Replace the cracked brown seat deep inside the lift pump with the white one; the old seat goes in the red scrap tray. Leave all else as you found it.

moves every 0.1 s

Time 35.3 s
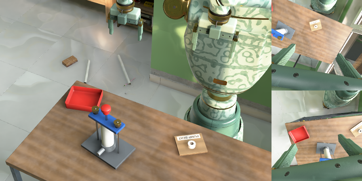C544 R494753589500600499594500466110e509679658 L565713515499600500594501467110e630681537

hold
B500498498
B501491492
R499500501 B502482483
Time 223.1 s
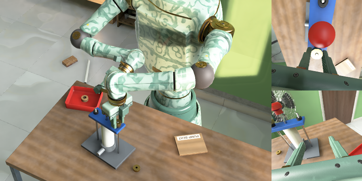C544 R471805557442530425421503562064e440791634 L486797510500600501571500571028e558738515

L501499500500506500500
L501499500500513500500
L501499500500511500500
hold
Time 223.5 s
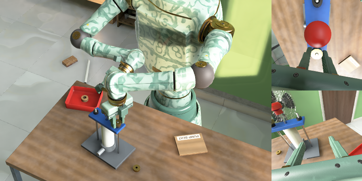C544 R471805557442530425421503562064e440790634 L486797510500600501578500562028e558737515

hold
L501499500500501500510
L501499500500501500507
hold
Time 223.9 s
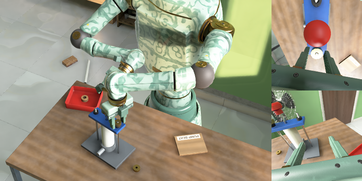C544 R471805557442530425421503562064e440790634 L487797510500600501579500562035e559737515

hold
L499497501
L500485501
L502474500500499500500
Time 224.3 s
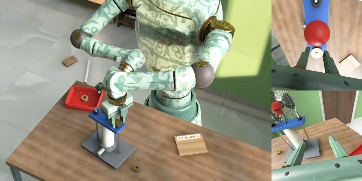C544 R471805557442530425421503562064e440791634 L486795510500600501579500561035e558736515

L511482493500491500500
L520501484500482500500
L527519477500480500500
L529529475500481500500
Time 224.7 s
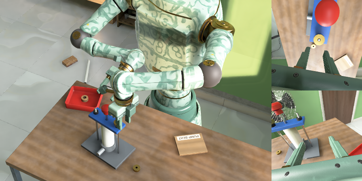C544 R471805557442530425421503562064e440790634 L494794504499600501564500576035e566736513

L528535477500481500500
L526539479500479499500
L519543482500473499500
L512547486499467500500
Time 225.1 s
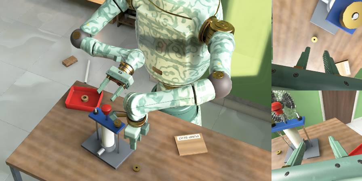C544 R471805557442530425421503562064e440790634 L504811494500600501535499594035e574746510

L504547492499465500500
L498544497500467500500
L497535500500478500500
L498522501499490500500
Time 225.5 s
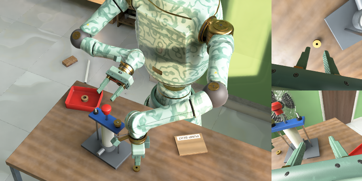C544 R471805557442530425421503562064e440791634 L505830492501600501491499600035e572757510

L499510501
L500503501
L500500500500500501500
hold
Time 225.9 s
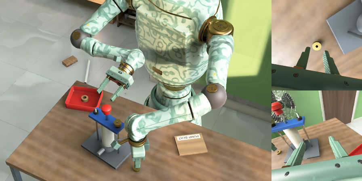C544 R471805557442530425421503562064e440790634 L505833492500600500488500599035e572759510

hold
hold
L501503501500503500505
L501506501500506500500
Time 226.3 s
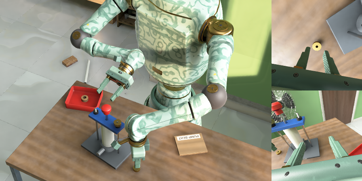C544 R471805557442530425421503562064e440790634 L505833492500600500490500599040e572759510

L501510501500510500500
L500513501500511500500
L500517501500507500500
L501519500
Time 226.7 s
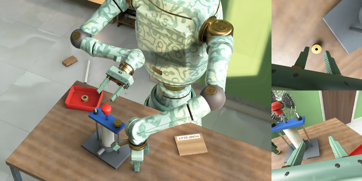C544 R471805557442530425421503562064e440791634 L505839492500600500503500600040e571762511

L501517500
L500512500
L500506501
L500502500
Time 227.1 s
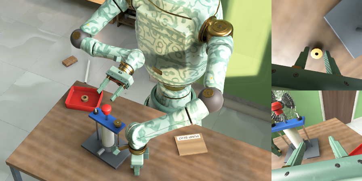C544 R471805557442530425421503562064e440791634 L505845492500600500503500600040e570765512

L500500500
hold
hold
hold
L501499500500501500485
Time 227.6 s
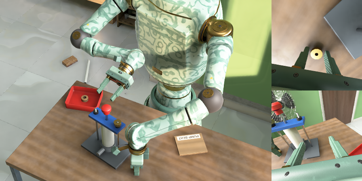C544 R471805557442530425421503562064e440790634 L505845492500600500503500600040e570765512

hold
hold
hold
L500494501499500500496
L500485501
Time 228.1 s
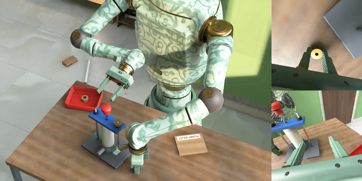C544 R471805557442530425421503562064e440791634 L505845492500600500504500600029e570765512

L500475499500491500500
L501467496501476500500
L502459492501467500500
L501451490500465500500
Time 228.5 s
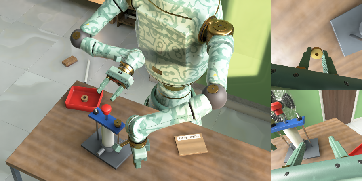C544 R471805557442530425421503562064e440790634 L505833491500600500480500598029e573758510

L498447490500465499500
L495446491500466499500
L490446494500467500500
L486447497500468500500
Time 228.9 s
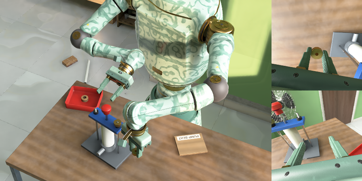C544 R471805557442530425421503562064e440790634 L503808486500600500429500571029e571747510

L482449501500467500500
L476451506500465500500
L471455511499464500500
L467461516499463500500
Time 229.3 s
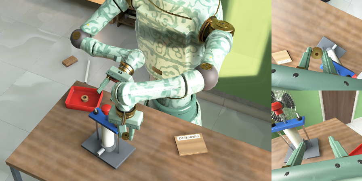C544 R471805557442530425421503562064e441791634 L493787488500600500403500526029e560737514

L463468522500461500500
L461476528500461500500
L460483533500459500500
L461491536500458501500
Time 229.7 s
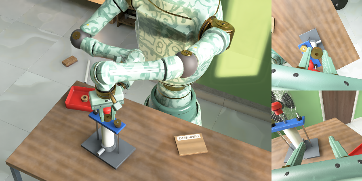C544 R471805557442530425422503562064e441791634 L476775500501600500406501466029e542732525

L465500540499455501500
L470508542499452501500
L479513540500450501500
L488517537501448501500e493520501
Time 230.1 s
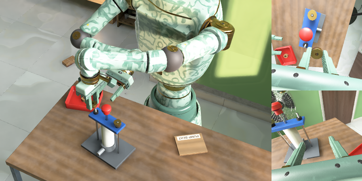C544 R471805557442530425421503562064e441791634 L463778518500600499451499413029e532735533

L498517529501448501500
L506515521501448500500
L508510513500455500500
L506505507500468500500
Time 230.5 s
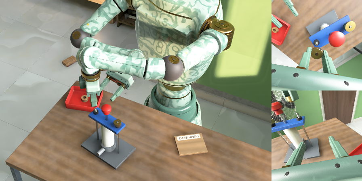C544 R471805557442530425421503562064e440790634 L464785527501600499522499403029e534743530

L504502503500480500500
L502501501501491500500
hold
hold
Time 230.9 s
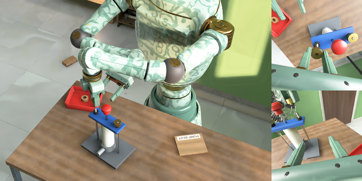C544 R471805557442530425421503562064e440790634 L464785528501600500540500408029e535745529

hold
hold
L500501500
L500503500
L501504500
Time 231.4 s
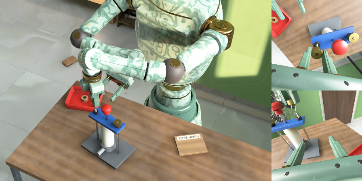C544 R471805557442530425421503562064e440790634 L464787528501600500540500408029e535745529

L501504500
L501505500
L500505500
L500504501
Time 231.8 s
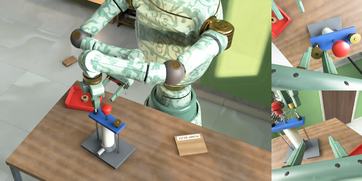C544 R471805557442530425421503562064e440790634 L464789528501600500540500408029e535747528

L500504501
L501504500
L501504500
L500504501
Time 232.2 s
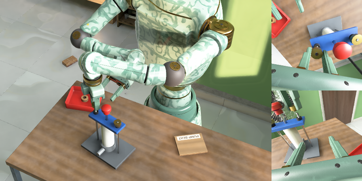C544 R471805557442530425421503562064e440790634 L464791528501600500540500408029e535748528

L500504501
L501504500
L501504500
L501505500
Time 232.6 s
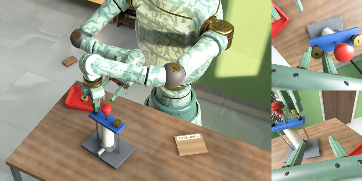C544 R471805557442530425421503562064e440790634 L465793528501600500540500408029e535750528

L500504501
L500499501
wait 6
L501500500
L501501500
L501502501
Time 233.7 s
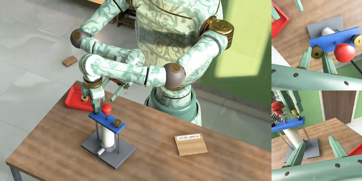C544 R471805557442530425421503562064e440790634 L464793528500600500540500408029e535750528

L501503501
L500499500500500500500
L501499501
hold
hold
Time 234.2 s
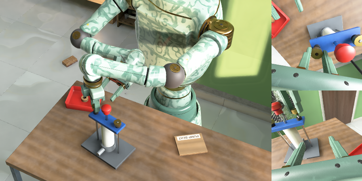C544 R471805557442530425421503562064e440790634 L464793528500600500540499408029e536750528

hold
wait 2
L501495501
L501489501
L500486500500499500500
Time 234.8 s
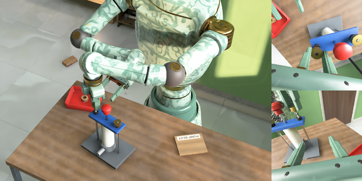C544 R471805557442530425421503562064e440790634 L465790528500600500540500408029e536749528

L500487500
L500488501
L500490501
L501493501
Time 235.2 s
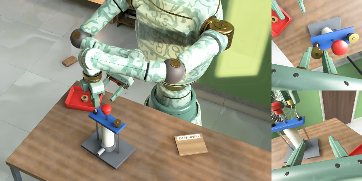C544 R471805557442530425421503562064e441790634 L464786528500600500540500409029e535745528

hold
hold
L500499500
hold
hold
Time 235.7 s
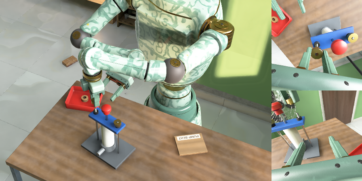C544 R471805557442530425421503562064e440790634 L464786528500600500540500409029e535745529

hold
L500501500
L500503500
L501504500
L501504501
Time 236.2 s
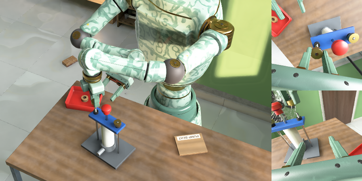C544 R471805557442530425421503562064e440790634 L464787528500600500540500409029e535746528

L500505501
L500505500
L501505500
L501505500
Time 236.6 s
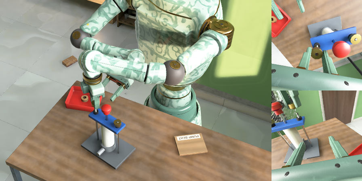C544 R471805557442530425421503562064e440790634 L464789528500600500540500409029e535747528

L500505500
L500505501
L501505501
L501504500
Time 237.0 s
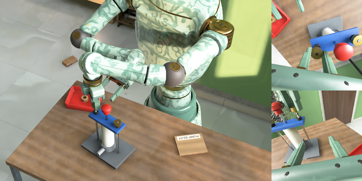C544 R471805557442530425421503562064e440790634 L464792528500600500540500409029e535749528

L501504500
L500505500
L500505500
L501499501
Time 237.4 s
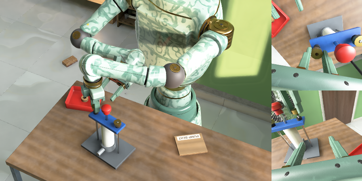C544 R471805557442530425421503562064e440790634 L464794527500600499540499409029e536750528

hold
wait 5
L500500501
L500501501
L500502501
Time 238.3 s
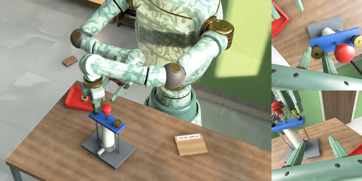C544 R471805557442530425421503562064e441790634 L464793528500600499540499409029e535750528

L501503501
L501504501501500499500
L500499500500500500500
L501499501500500500500
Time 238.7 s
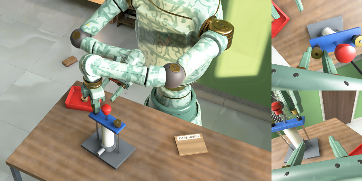C544 R471805557442530425421503562064e440790634 L464793528500600499540499408029e535750528

hold
hold
hold
hold
L501494501501500499500
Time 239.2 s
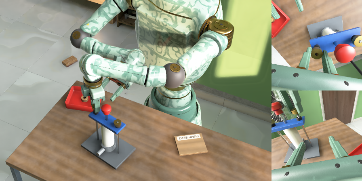C544 R471805557442530425421503562064e440790634 L464793528500600500540499409029e536750528

L501489501
L500487500
L500487501
L500488501
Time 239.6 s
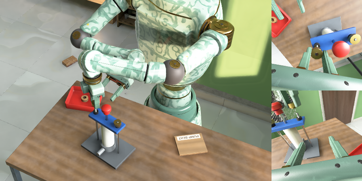C544 R471805557442530425421503562064e441790634 L464788528501600500540500409029e535746529

L500490500
L500493500
hold
L501498501
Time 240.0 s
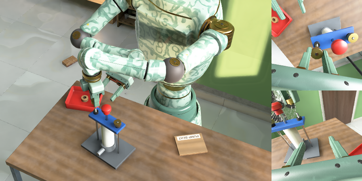C544 R471805557442530425421503562064e441790634 L464786528501600500540500409029e535744529

hold
hold
hold
L500501500
L501502500
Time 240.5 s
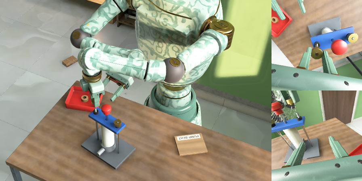C544 R471805557442530425421503562064e440790634 L464786528501600500540500409029e535744529

L501503501
L501504501
L500505500
L500505500
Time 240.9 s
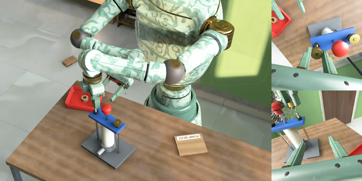C544 R471805557442530425421503562064e440790634 L465788528501600500541500409029e535746528

L500505501
L500505501
L501505500
L501505500
